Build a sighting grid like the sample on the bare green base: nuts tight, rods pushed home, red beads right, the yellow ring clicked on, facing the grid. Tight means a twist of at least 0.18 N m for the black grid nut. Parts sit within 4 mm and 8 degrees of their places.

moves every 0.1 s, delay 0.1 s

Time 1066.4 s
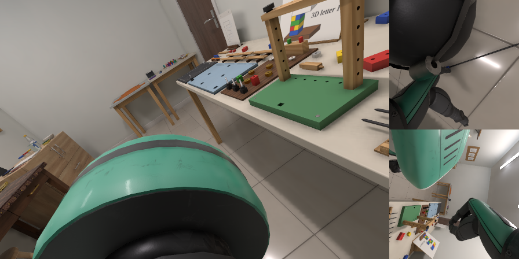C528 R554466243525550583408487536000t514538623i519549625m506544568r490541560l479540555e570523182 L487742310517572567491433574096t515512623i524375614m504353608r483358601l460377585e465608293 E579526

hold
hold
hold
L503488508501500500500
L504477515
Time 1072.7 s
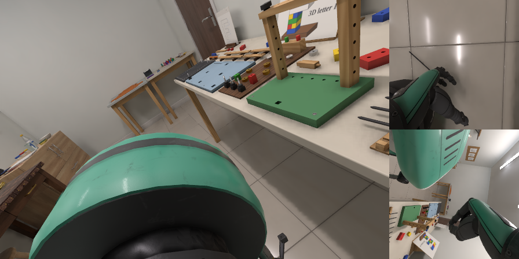C530 R553465246521550584406487531000t514538623i518549625m506544568r490541560l479540555e572522185 L498732299565569467558427462096t515512623i521420625m504354609r488406622l467410609e471599315 E576527

Ri500502500 E367543
Ri500502500 E360545
Ri500502500 E369542
Ri500502500 E393534
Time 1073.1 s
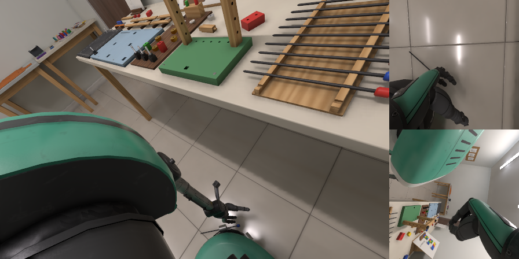C551 R540458272476550583403487480000t514538623i518549625m506544568r490541560l479540555e587515229 L466724289573569504569427497096t515512623i521420625m504354609r488406622l467413610e434591290 E548536

Ri500502500 E429523
Ri500502500
Ri500502500
Ri500502500
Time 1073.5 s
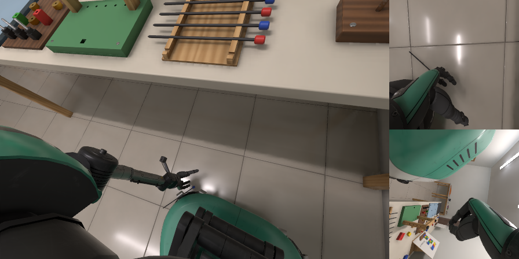C565 R523454284448550569416487447000t514538623i518549625m506544568r490541560l479540555e582511261 L447720275567569529566427521096t515512623i521420625m504354609r488406622l467413610e418587264 E527543

Ri500502500
Ri500502500
Ri500502500
Ri500502500
B497500497
B491501489
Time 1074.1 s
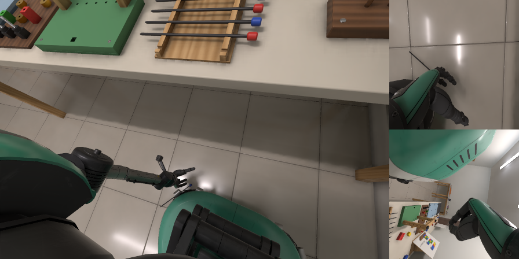C566 R522453285447550568417487446000t514538623i518549625m506544568r490541560l479540555e582510262 L447720274566569530565427522096t515512623i521420625m504354609r488406622l467413610e418587263 E526543

B483503478
B475505467
B467506457
B459507448
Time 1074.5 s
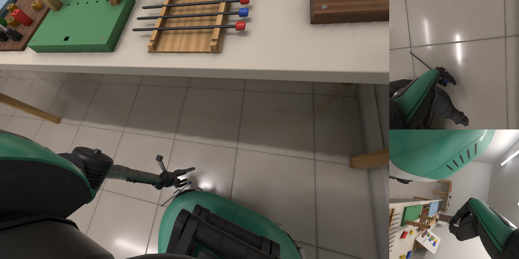C566 R522453285447550568417486445000t514538623i518549625m506544568r490541560l479540555e581510265 L447720274566569530565428522096t515512623i521420625m504354609r488406622l467413610e417587263 E526543

B453508439
B448510432
B443512426
B439513421
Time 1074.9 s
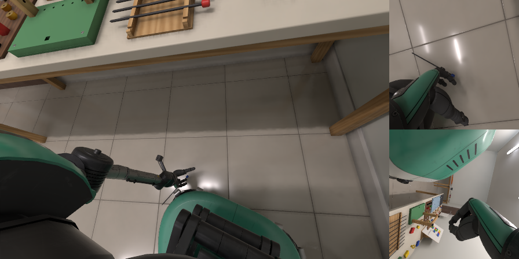C566 R523453285447550568417486445000t514538623i518549625m506544568r490541560l479540555e581510267 L446720274566569530565428522096t515512623i521420625m504354609r488406622l467413610e417587263 E526543

B437514417
B436514415
B435514415
B436514416
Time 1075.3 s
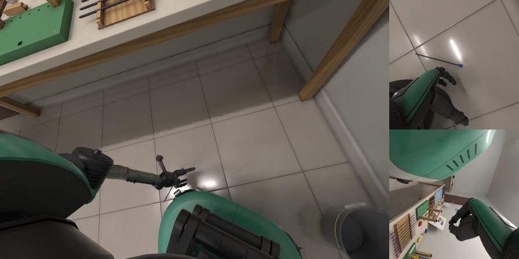C566 R523453285447550568417486446000t514538623i518549625m506544568r490541560l479540555e581510268 L447720274566569530565428522096t515512623i521420625m504354609r488406622l467413610e417587264 E526543

B437513418
Ri500503500 B440512422
B444511427
B449511433
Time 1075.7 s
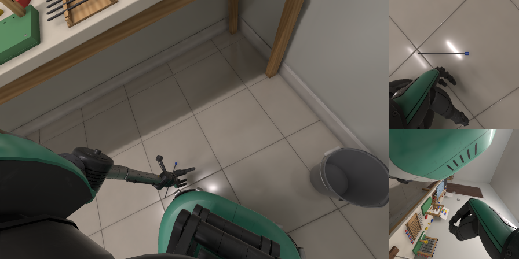C566 R522453285447550568417487446000t514538623i518549625m506544568r490541560l479540555e581511267 L447720274566569530565427522096t515512623i521420625m504354609r488406622l467413610e417587264 E526543

Ri500502500 B454509440
B461507449
B468505459
B476504469
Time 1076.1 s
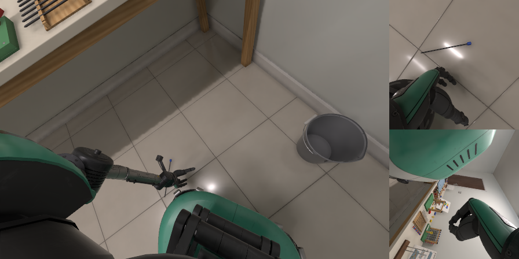C566 R522453285447550568417487446000t514538623i519549625m506544568r490541560l479540555e582511265 L447720274566569531565427522096t515512623i521420625m504354609r488406622l467413610e417587264 E526543

B484503479
B492501489
B496501494
B494501491
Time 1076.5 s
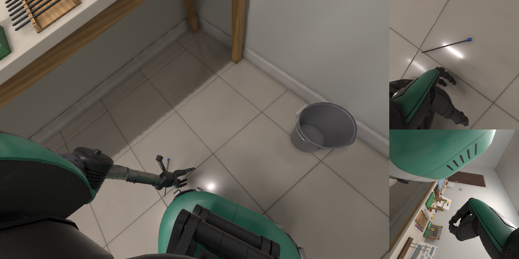C566 R522453285447550568417487446000t514538623i519549625m506544568r490541560l479540555e582511262 L447720274566569531565427522096t515512623i521420625m504354609r488406622l467413610e418587263 E526543

B487502482
B480503472
B474505463
B468507455
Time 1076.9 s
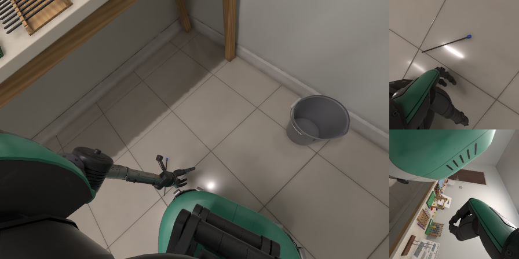C566 R522453285447550568417487445000t514538623i519549625m506544568r490541560l479540555e581510264 L447720274566569530565427522096t515512623i521420625m504354609r488406622l467413610e417587263 E526543

B463508448
B459509441
B455511435
B451512429
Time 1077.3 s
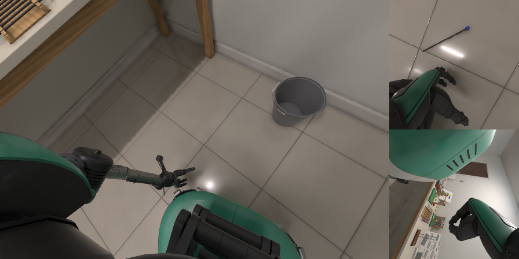C566 R522453285447550568417487446000t514538623i519549625m506544568r490541560l479540555e581510266 L447720274566569530565427522096t515512623i521420625m504354609r488406622l467413610e417587263 E526543

B447513424
B444513420
B442514417
B441515414
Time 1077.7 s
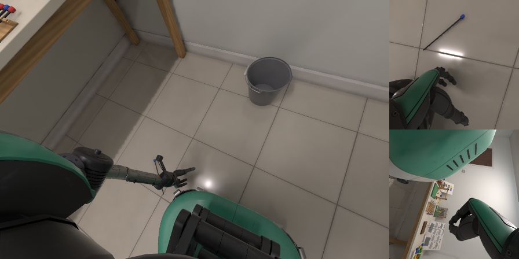C566 R522453285447550568417486446000t514538623i519549625m506544568r490541560l479540555e581510267 L447720274566569530565428522096t515512623i521420625m504354609r488406622l467413610e417587263 E526543

B440516412
B439515412
B439515413
B441515415
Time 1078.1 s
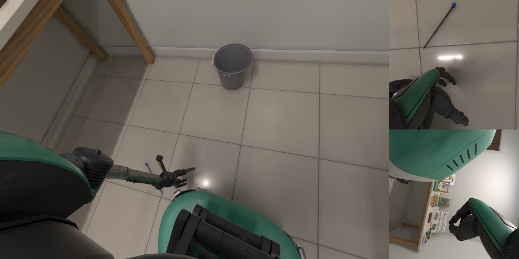C566 R522453285447550568417487446000t514538623i519549625m506544568r490541560l479540555e581510268 L447720274566569530565427522096t515512623i521420625m504354609r488406622l467413610e417587263 E526543

B443514417
B445513420
B447513424
B450512429
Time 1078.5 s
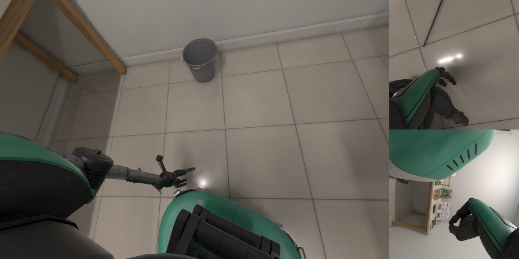C566 R522453285447550568417486446000t514538623i519549625m506544568r490541560l479540555e581510267 L447720274566569530565428522096t515512623i521420625m504354609r488406622l467413610e417587263 E526543

B455510435
B459509441
B464508448
B469507456
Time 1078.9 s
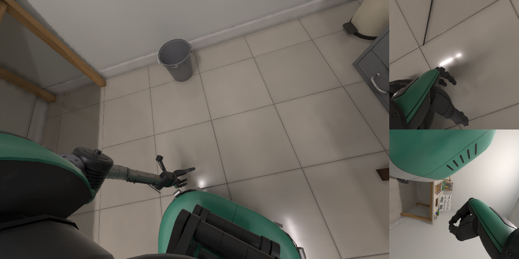C566 R523453285447550568417487446000t514538623i519549625m506544568r490541560l479540555e581510266 L447720274566569530565428522096t515512623i521420625m504354609r488406622l467413610e417587263 E526543

B475505464
B481504472
B487502481
B493501490
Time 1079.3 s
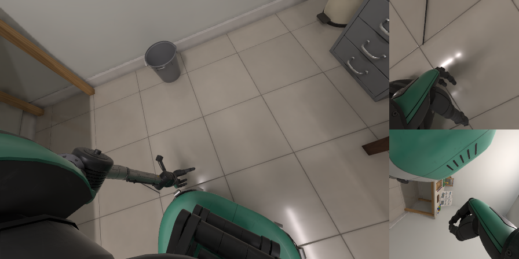C566 R522453285447550568417487446000t514538623i519549625m506544568r490541560l479540555e582511263 L447720274566569531565427522096t515512623i521420625m504354609r488406622l467413610e417587263 E526543

B496502497
B495509500
B489518501
B483528500
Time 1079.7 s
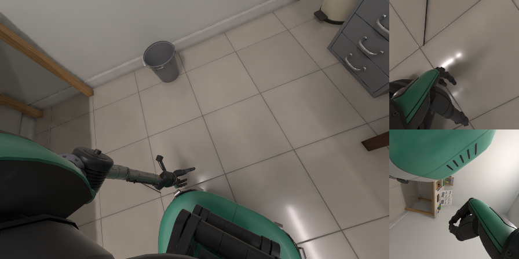C566 R523454285447550568417486446000t514538623i519549625m506544568r490541560l479540555e582510262 L446720274566569530566428522096t515512623i521420625m504354609r488406622l467413610e418587263 E526543

B477535500
B474542500
B471546500
B469549500
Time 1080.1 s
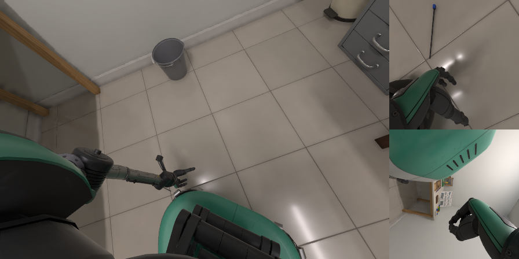C566 R523453285447550568417486446000t514538623i519549625m506544568r490541560l479540555e584510262 L446720274566569530565428522096t515512623i521420625m504354609r488406622l467413610e420587263 E526543

B468549500
B469549500
B471546500
B474542500
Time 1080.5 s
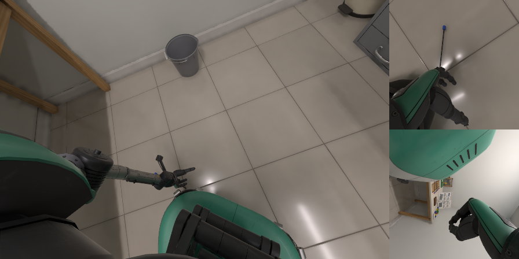C566 R522453285447550568417487446000t514538623i519549625m506544568r490541560l479540555e585510263 L447720274566569530565427522096t515512623i521420625m504354609r488406622l467413610e421587263 E526543

B478535500
B483527500
B488518500
B494510500
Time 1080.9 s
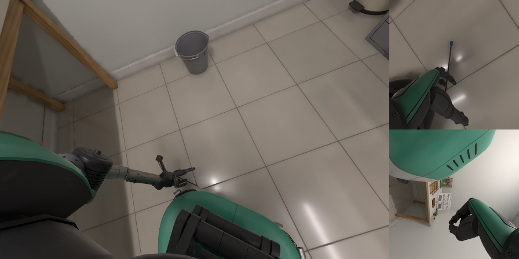C566 R522453285447551568417487446000t514538623i519549625m506544568r490541560l479540555e584510262 L447720274566568530565427522096t515512623i521420625m504354609r488406622l467413610e419587263 E526543

hold
hold
hold
hold
